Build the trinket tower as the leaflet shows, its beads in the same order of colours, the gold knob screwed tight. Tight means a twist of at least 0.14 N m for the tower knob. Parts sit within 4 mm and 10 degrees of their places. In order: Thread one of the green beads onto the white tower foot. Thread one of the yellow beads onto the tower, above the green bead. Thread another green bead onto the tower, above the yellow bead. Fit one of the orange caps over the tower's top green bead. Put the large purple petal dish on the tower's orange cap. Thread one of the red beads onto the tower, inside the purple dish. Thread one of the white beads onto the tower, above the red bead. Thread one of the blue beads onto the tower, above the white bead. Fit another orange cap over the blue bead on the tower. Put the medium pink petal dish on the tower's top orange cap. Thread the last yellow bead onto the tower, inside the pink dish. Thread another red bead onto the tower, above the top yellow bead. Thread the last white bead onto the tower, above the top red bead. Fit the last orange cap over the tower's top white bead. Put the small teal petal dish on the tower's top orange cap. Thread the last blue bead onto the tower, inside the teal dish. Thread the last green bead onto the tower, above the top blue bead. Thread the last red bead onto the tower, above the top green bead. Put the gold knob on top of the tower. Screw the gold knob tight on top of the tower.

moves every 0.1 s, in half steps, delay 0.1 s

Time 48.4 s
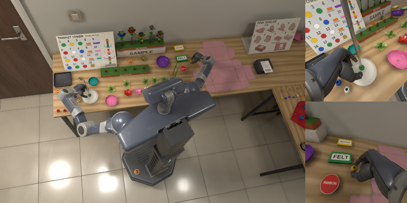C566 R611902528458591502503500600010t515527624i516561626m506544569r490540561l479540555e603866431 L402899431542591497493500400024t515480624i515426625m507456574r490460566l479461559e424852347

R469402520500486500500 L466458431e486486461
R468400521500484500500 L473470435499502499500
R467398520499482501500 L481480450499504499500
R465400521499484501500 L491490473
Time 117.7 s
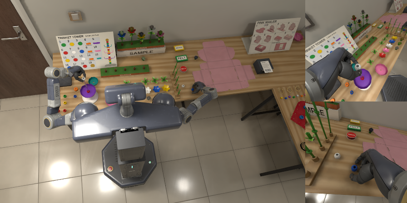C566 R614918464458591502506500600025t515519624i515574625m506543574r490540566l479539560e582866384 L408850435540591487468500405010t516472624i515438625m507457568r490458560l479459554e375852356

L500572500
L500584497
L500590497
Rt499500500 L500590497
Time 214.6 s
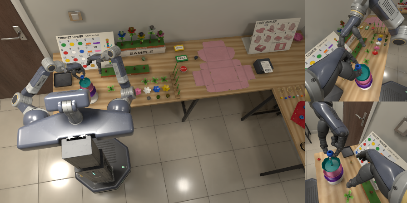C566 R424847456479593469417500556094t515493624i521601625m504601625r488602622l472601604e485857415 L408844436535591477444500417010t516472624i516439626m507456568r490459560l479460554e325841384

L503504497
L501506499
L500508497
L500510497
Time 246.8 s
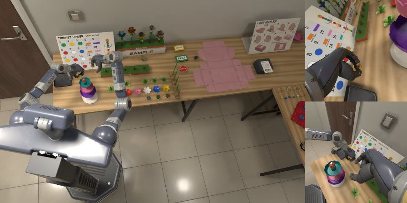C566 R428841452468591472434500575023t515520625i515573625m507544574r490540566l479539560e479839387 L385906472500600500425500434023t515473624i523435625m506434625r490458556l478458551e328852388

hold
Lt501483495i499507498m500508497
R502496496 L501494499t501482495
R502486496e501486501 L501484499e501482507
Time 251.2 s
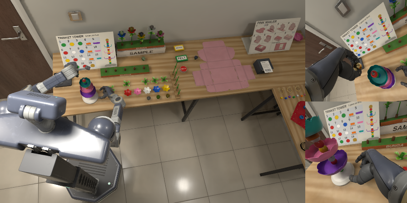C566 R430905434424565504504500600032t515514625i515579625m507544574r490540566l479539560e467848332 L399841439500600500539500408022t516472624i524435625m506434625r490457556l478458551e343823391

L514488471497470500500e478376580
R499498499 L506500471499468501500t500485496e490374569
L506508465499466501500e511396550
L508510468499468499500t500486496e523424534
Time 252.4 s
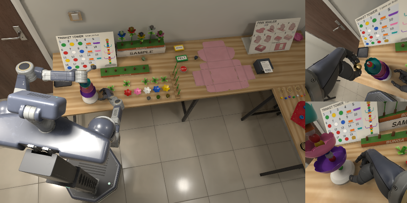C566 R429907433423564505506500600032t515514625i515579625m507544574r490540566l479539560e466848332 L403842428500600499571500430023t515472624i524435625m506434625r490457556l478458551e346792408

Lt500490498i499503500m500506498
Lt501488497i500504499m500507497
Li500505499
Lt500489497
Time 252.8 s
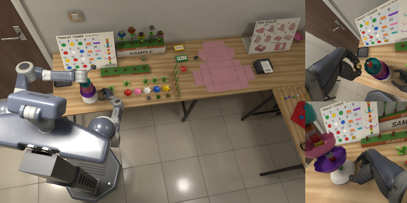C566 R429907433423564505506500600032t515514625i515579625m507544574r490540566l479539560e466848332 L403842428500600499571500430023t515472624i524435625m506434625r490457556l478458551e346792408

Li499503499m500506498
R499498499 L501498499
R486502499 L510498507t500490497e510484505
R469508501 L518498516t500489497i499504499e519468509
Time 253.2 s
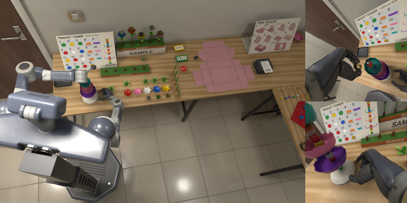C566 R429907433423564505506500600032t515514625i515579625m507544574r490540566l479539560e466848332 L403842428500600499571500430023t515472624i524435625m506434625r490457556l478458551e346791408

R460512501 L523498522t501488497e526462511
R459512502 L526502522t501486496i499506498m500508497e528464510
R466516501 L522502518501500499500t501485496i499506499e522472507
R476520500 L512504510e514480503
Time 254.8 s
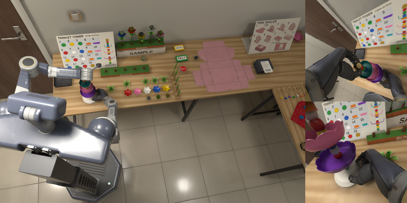C566 R418913434423564506507499600034t517513624i515579625m507544574r490540566l479539560e465848337 L410845434500600500572500430022t515472624i524435625m506434625r490457556l478458551e353782411

Rt495506500 L499504499500504500500t500488497
Ri498502500 L499504499500540500500i499504499
Rt495506500 L499502499499582499500m500506498e434474493
Rt494506499 L497502497499604499500t500489497
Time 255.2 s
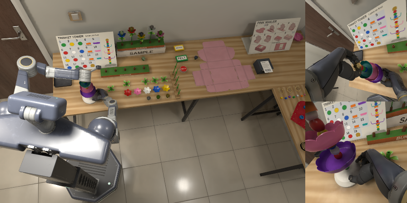C566 R418913435423564505507499600034t516513625i515579625m507544574r490540566l479539560e465847338 L409846434500600500539500408022t515472624i523435625m506434625r490457556l478458551e346779410

L496500496500610500500i500504499e400464477
R497510494t494507499 L497500497500608500500t501490497
L499498496500606500500e405466462
Rt493507499 L499498496499596499500i499506498m500508497
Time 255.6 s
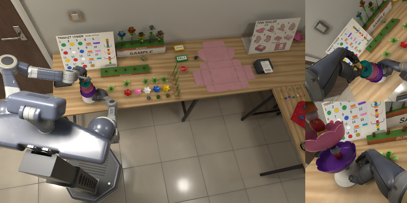C566 R418913435423564506507499600034t516513624i515579625m507544574r490540566l479539560e465847337 L409846434499600500469500405022t516471624i524434625m506433625r490457556l478458551e326772404

L499498496499584499500t500488497i499507498m500509496e453456472
Rt493508499 L500498497499574499500t500487497m500510496e478440482
L499498499500562497500t500486496i499508498
L500498500500552497500t500486496
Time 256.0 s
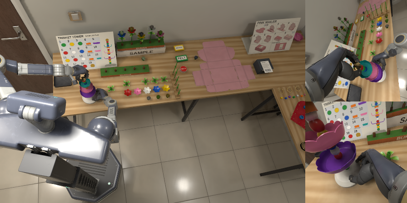C566 R418913434423564505506500600033t516513624i515579625m507544574r490540566l479539560e465847338 L408846434499600500423499436022t516471624i524435625m506433625r490457556l478458551e319762399

L499498501500548500500e494502497
Rt493508499 L500498500500548500500t500487496i499507498e490528498
Rt493508499 L501498501500554500500
L500498500500562500500t500488497m500509497
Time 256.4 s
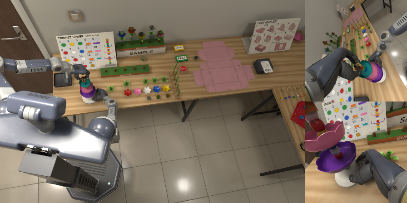C566 R418913434423564505506500600033t516514624i515580625m507544574r490540566l479539560e465847338 L408846434499600500405499469022t516471624i524435625m506434625r490457556l478458551e317768399

Rt493508499 L500498500499568499500i499506499e503578503
L500498500499578499500
Ri499500500 L500498500500592500500e555546528
Ri499500501 L500500500500604500500t500489497i499505498m500507497
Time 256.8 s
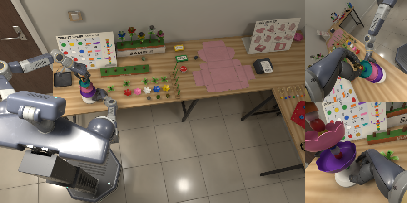C566 R418913434423564505506500600033t516514624i515580625m507544574r490540566l479539560e465847338 L408846434500600500403500526022t516472624i524435626m506434625r490457556l478458551e322782401

Rt492508499 L501500501500608500500t500490498e597508541
L501498501500610500500t500491498i499504499m500506498
L501498501501610501500m500506498e620490531
L501500501501608501500t499489497m500507498
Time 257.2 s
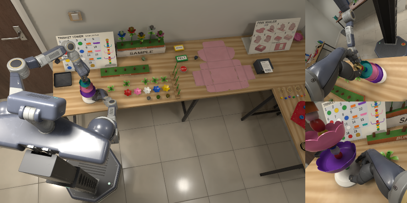C566 R418913434423564506507500600033t516514625i515580626m507544574r490540566l479539560e465847337 L408846435500600500452500588022t516472624i524435625m506434625r490457556l478458551e345783409

Ri499500499 L501500501501608501500e620484512
L503498500501588501500t498490498m500506498
Rt492509499 L503498500501548501500
Lt498491498i499503499m500505498
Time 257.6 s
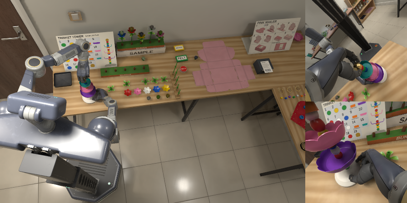C566 R418913435423564506507500600033t516514625i515580625m507544574r490540566l479539560e465847337 L409846435501600499510500599022t516472624i524435626m506434625r490457556l478458551e362781411

Lt498492498
Rt491508498i499499500 Lt498493498m500504498
Ri499498500 Li500502499
hold
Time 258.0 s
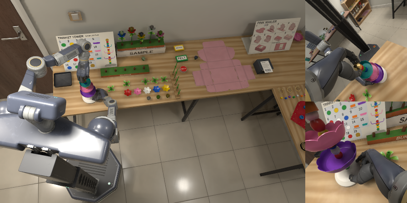C566 R418913435423564505507500600033t516515624i515581625m507544574r490540566l479539560e465847337 L409847435501600499511500599023t516473624i524435625m506434625r490457556l478458551e363781411

hold
Ri499497500 Lt499497500i500501500m500501500
L499498499501502501500t500501500i499500500m500499500
Lt500502500i499498500m500498500
Ri499496500 L500500500501496501500t500503500i500496500m500496500
L499500501501460501500t499503500i500495500m500495500
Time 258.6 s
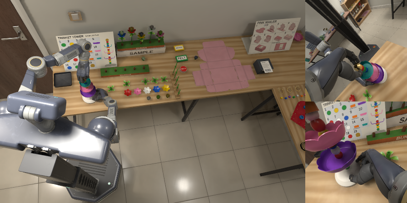C566 R418913435423564506507500600033t515515624i515581625m507544574r490540566l479539560e465847337 L409846435501600499512501599028t517476625i523434625m506433625r490457556l478458551e363781411

Rt491507499 L497502500501416501500t499505499i500494500m500494500r500502503l500501501e419508498
L494500500501392501500t499503499r500502506l501502505
Ri500495499 L494500500500388500500t499502500r500502506l500501504e379510481
L496498498501388499500r500500503l500501503
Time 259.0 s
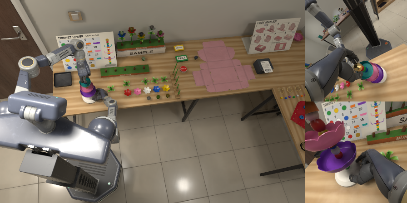C566 R418913435423564506507500600033t515515624i514580626m507544574r490540566l479539560e465847337 L409846435499600500452500588038t516480624i523427625m506427625r490460560l478460554e342783409

Rt490507498 L499500499501388499500r500500502l500500502e383500461
Ri500496500 L499500499501388499500r500500502
L499500499500390500500l501500502e415468461
L500498497501404499500r500500502e447444475
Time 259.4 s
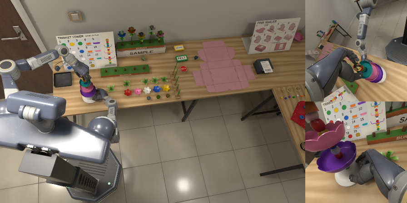C566 R418913435423564505507500600032t515515624i515579625m507544574r490540566l479539560e465847338 L408847435499600500403499524039t516481625i523427625m506426625r490460563l478460557e321780401

Ri500497500 L500498497501422499500r500500502l501500502e474422486
Rt490506499 L501500499501432499500
L501500499500440500500r500500501e521406502
L501500499499452499500e541406506
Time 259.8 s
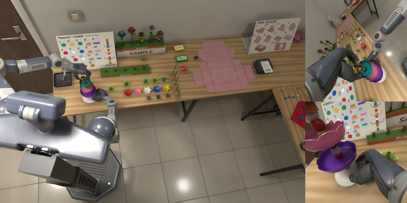C566 R418913435423564506507500600032t515515624i515579625m507544574r490540566l479539560e465847338 L408846435499600500406499467039t516481625i523427625m506426625r490460566l479460559e319762399

L501500499500458500500l500501501e545420505
L500500497500460500500e532452503
Ri500498500 L502498496499460499500
L500500497499458499500
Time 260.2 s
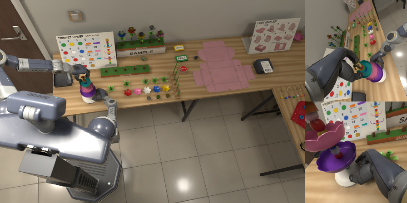C566 R418913435423564506507500600032t515515624i515579625m507544574r490540566l479539560e465847338 L408847434499600500421499439039t516481625i523427625m506426625r490460566l478461560e326751400

L501500499500444500500
L501500501500428500500e512548519
Rt490505498 L503498503501414499500
Ri500498500 L503498503503402500500e564538534
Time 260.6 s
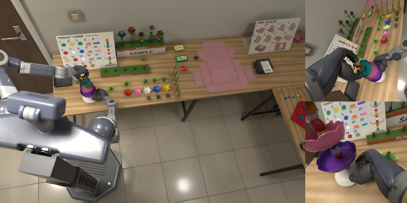C566 R418913435423564506507500600032t515515624i515579625m507544574r490540566l479539560e465847338 L408846434500600499456499410039t516481625i523427625m506426625r490460566l478461560e329760404

L503500500501392501500e590532537
L501500499500388500500e601530530
Rt490505499i500499500 L501500499500388500500
L501500499499388501500e593542515
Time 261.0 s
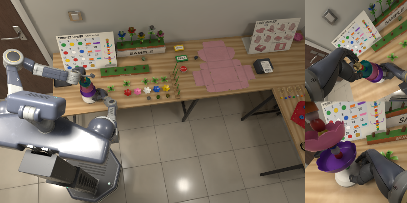C566 R418913435423564506508500600032t515514624i515578625m507544574r490540566l479539560e465848337 L409846435501600501533500406039t516481625i523427625m506426625r490460566l478461560e347767410

L500502497499402501500
L499502496499444501500
hold
hold
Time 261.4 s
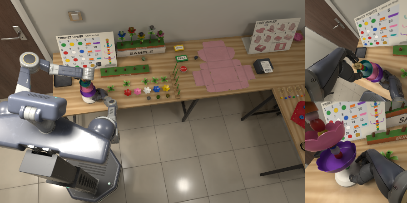C566 R418913435423564506507500600032t516515624i515579625m507544574r490540566l479539560e465848337 L409846434500600500579500438039t516481625i523427625m506426625r490460566l478461560e357772411

hold
hold
Ri500499500
Rt491504499 L500502503
hold
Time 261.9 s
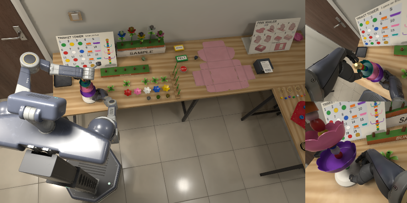C566 R418913435423564506507500600032t515515624i515579625m507544574r490540566l479539560e465848337 L409846434500600500578500438039t516481625i523427625m506426625r490460566l478461560e357772411

Ri500500501
hold
hold
Lt499498500i501501500m500501500
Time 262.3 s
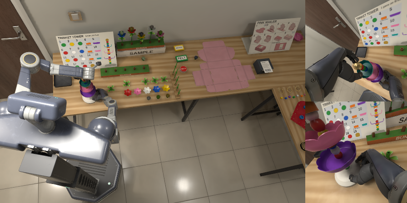C566 R418913435423564506508500600031t516515624i515579626m507544574r490540566l479539560e465848337 L409847435500600500578500438039t516481625i523427625m506426625r490460566l478461560e357772411

Rt491503500 L499500501t499489500i501509500m500509500
Ri499501499 L499500501500502500500t500494499i500502500m500502500
L499500501t501482496i499508499m500508498r500500498l501499498
L500500500500502500500t500496500i499500500m500505500r501500500l501500500
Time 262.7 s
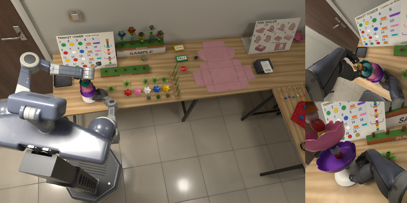C566 R418913435423564506507500600031t516515625i515579625m507544574r490540566l479539560e465848337 L409847435500600500578500437025t515472624i524432625m506431625r490460565l479461559e357772411

L499500501500508500500t500503501m500501501r500500501
Rt491502499 L499500501500546500500t501489497i499506498m500505498r500500499l500500499e469480499
L499502499500588500500t503475491i499513496m500510495r500500497l500500497e435464494
L496500498500606500500t501483494i500508498m500506497e417460486
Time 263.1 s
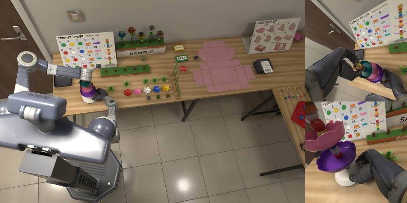C566 R418913435423564505507500600031t516515625i515579625m507544574r490540566l479539560e465847338 L409847435499600500552500415022t516471624i523434624m506434625r490460564l479461558e350769411

Re503502500 L497498500500610500500t501482494i499507498m500507497r500500497l501499497e407462479
Rt491501498 L497498500500610500500t500479493i499509498m500509497r500500497
L499498501499608499500t501475491i498511497m500511496l501499498e412468466
L499496501499598499500t501472488i498513496m500513495r500500497l500500498
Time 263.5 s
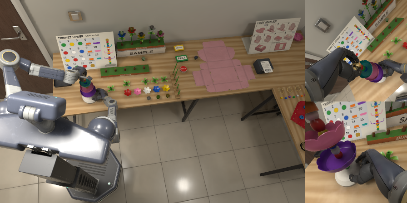C566 R418913435423564506507500600032t516515624i515579625m507544574r490540566l479539560e466847338 L409847435499600500464499407020t517470624i524435625m506434624r490460560l479460554e331761405

L499498499499588499500t502469486i498515495m500514494l500500498e457458471
Rt492501500i500501501 L500498500499576499500t501469486m500515494r500499497l500500498e490444480
L500498500500556497500t501470487l500499498e516438488
L501496501500540497500t501472488i498514496m499514495e522454494
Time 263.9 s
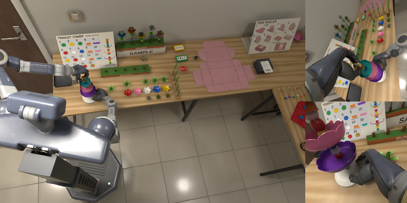C566 R418913435423564506507499600032t516514624i515578626m507544574r490540566l479539560e466847337 L408847435499600500426499433020t517469623i524435625m507433624r491459558l479460552e327751400

L501496501500534500500t501473489i498513496m499513495r499499499e501494499
Ri499502500 L501498501500534500500t500474489i498512496m499512495l500499499
L501498501500536500500t500476490i498511496r499499499
L501498501500540500500t500477491i498511497m500511496r500499499
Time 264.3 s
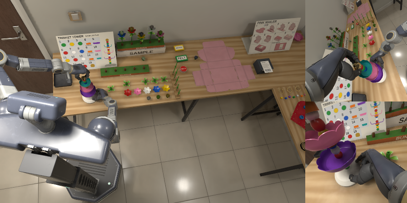C566 R418913435423564506507499600031t516515624i515579626m507544574r490540566l479539560e466847337 L408847435500600500411500454020t517470623i524435625m505434624r490458557l478458551e323756400

L501498501500550500500i498510497r500498499
Rt491499500 L503496500500560500500t500476491e479592498
L501496499500566500500t499476491i499511497
L503498500500580500500e528568515
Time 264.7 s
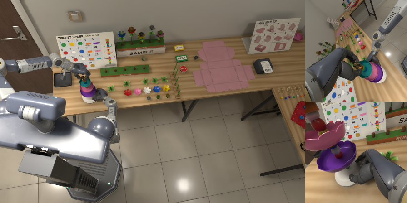C566 R418913435423564506507499600031t516515625i515579626m507544574r490540566l479539560e466847337 L408847435500600500400500494020t516470623i523435625m506434624r490457556l478458551e318775399

L503498500499598501500
Rt492499499 L503498497499608501500e589532541
Rt492498499 L503498497499612501500
L503498497500612503500t499477491i498510497m500510496e623502539
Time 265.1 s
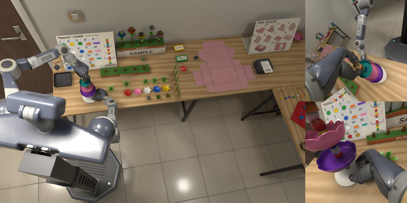C566 R418913435423564506507499600032t516515624i515579626m507544574r490540566l479539560e466847338 L408847436501600500431500572020t516470623i524435625m506434624r490457556l478458551e334783407

Ri500502499 L504498496500612503500
Rt492498499 L504498496500612503500e631488518
L502498496500612503500
L502496496500580503500
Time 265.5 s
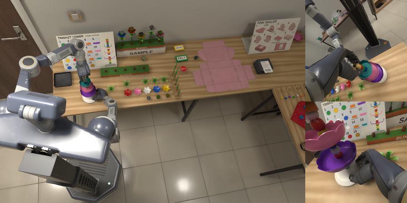C566 R418913435423564506507500600032t516515624i515580625m507544574r490540566l479539560e466847338 L409847436501600500496500600020t516470623i524435625m506434624r490457556l478458551e359781411

L502496496500536503500
Ri499502501
hold
Rt491497500
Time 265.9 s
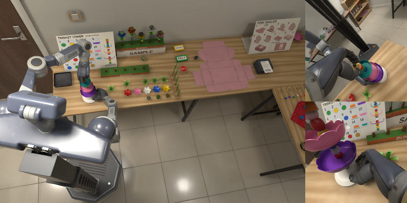C566 R418913435423564506507500600032t516515624i516579625m507544574r490540566l479539560e466847338 L409847436500600500511500599020t516470623i524435625m506433624r490457556l478458551e364781411

hold
Ri498502500
hold
Le503512500
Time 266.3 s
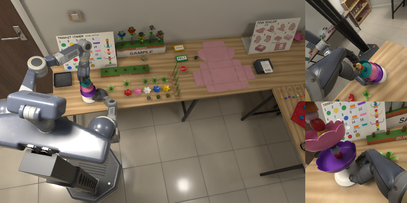C566 R418913435423564506507499600032t516515624i515579625m507544574r490540566l479539560e466847338 L409847436500600500511500599020t516470623i524435625m506433624r490457556l478458551e364781411

Lt499482494i499508498m500508497
Lt499493498i500503499m500503499
L499498496t500501500i500499500m500499500
L499498496500502500500t500502500i500498500m500498500
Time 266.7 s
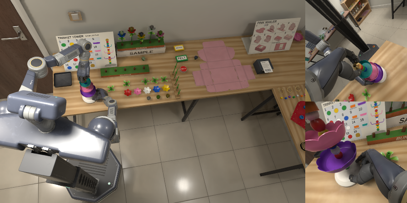C566 R418913435423564506507499600032t516514624i515579625m507544574r490540566l479539560e466847337 L409847436500600500511500599023t516471624i524434625m506433625r490457556l478458551e363782411

Ri499503501 L500498497500498500500t500502500i500497500m500497500
L500498497500460500500t499502499i500496500m500496500
Ri499503500 L499500499500416500500t499507500i500494500m500495500r500501502l500501501
Rt492496500 L494502500500394500500t499507500r500502506l500502505e394522491
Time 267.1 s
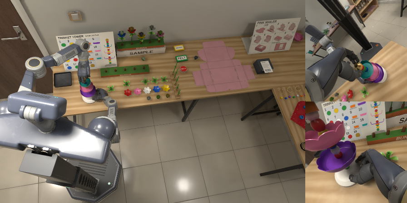C566 R418913435423564506507499600032t516515624i515579626m507544574r490540566l479539560e466847337 L409847435500600500482500598033t515476624i524429625m506428625r490457556l478459551e355784410

L494500500500388500500m500498501r500502504l500501504
L496498498501386499500t500501501r500503504l501501506
L499498499501388499500r500502504e384518460
Rt492496499i499503500 L500500497501390499500t500499500l501501504
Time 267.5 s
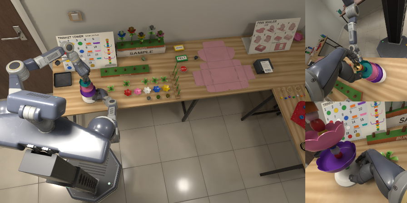C566 R418913435423564506507500600032t516515625i515579626m507544574r490540566l479539560e466847338 L409847435499600500415499552039t515481625i524426625m506426625r490461562l479461557e330789404

L499500499501392499500e413488458
L501498499500406497500r500500502e436454472
L501498499500424497500r500499501e468416492
L501500499500434500500r500499501e494398503
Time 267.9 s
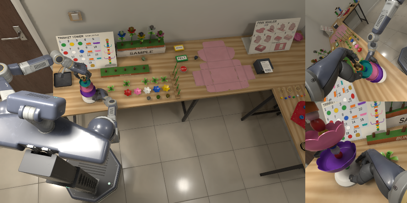C566 R418913435423564506507499600032t516514624i515579626m507544574r490540566l479539560e466847338 L409847435500600500401500485039t515480624i524426625m506426625r490461565l479461560e316779398

L500500500500438500500
L501500499501446499500e522418507
L500500497501452499500e536412507
L502498496499456499500
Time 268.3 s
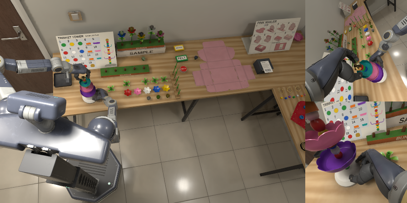C566 R418913435423564506507499600032t516514624i515579625m507544574r490540566l479539560e466847338 L408847435499600501415500447039t515480624i524426625m506426625r490460566l479461560e321759400

L503498497497456500500e522474507
Rt492495500 L501500499499448501500
L500500500500432500500
L501498501501420499500e525544521
